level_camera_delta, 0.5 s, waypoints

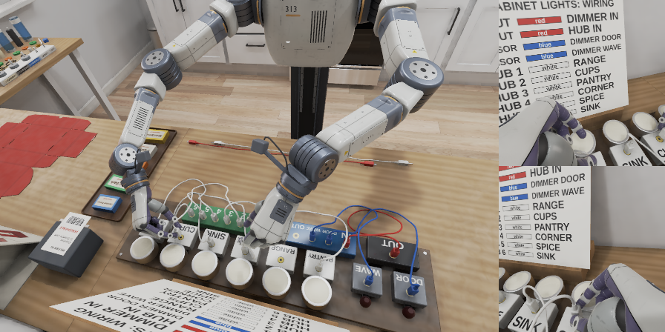R -265 610 328, 67 72 -18, -27 1 -96, 2, tips 14 35 124, 16 58 125, 7 45 62, -10 43 56, -22 42 51. L -72 542 278, -55 82 16, 27 0 96, 13, tips 15 -27 125, 15 -67 125, 6 -43 74, -10 -40 66, -21 -39 59. Base. Camera 1485, -9 75 65, 99 12 0

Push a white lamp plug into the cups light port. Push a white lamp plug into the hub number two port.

R500506500500500500498t501510497i501491497m500500500r500500500l501499500 L500500500500500500499t500500500i501500500m500500500r500500500l501500499
